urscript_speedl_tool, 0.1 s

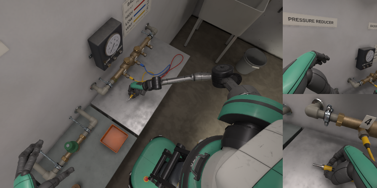R 3 953 405, -25 91 -32, -77 1 63, 1, tips 16 35 124, 16 57 125, 7 45 63, -10 43 56, -22 42 51. L -212 502 15, 22 65 73, 71 40 -58, 96, tips 15 12 123, 21 -106 124, 4 -106 125, -13 -107 122, -28 -104 102. Base. Camera 990, 6 91 40, 100 -7 0

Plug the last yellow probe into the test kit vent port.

speedl(in_tool([0.000, 0.000, 0.000, 0.00, 0.00, 0.00]), a=5) # right
rq_move(254) # right
set_thumb([0.000, 0.000, 0.000]) # right
set_index([0.000, 0.000, 0.000]) # right
set_middle([0.000, 0.000, 0.000]) # right
set_ring([0.000, 0.000, 0.000]) # right
set_little([0.000, 0.000, 0.000]) # right
speedl(in_tool([0.000, 0.000, 0.000, 0.00, 0.00, 0.00]), a=5) # left
rq_move(0) # left
set_thumb([0.000, 0.000, 0.000]) # left
set_index([0.000, 0.000, 0.000]) # left
set_middle([0.000, 0.000, 0.000]) # left
set_ring([0.000, 0.000, 0.000]) # left
set_little([0.000, 0.000, 0.000]) # left
set_base([0.000, 0.000, 0.00])
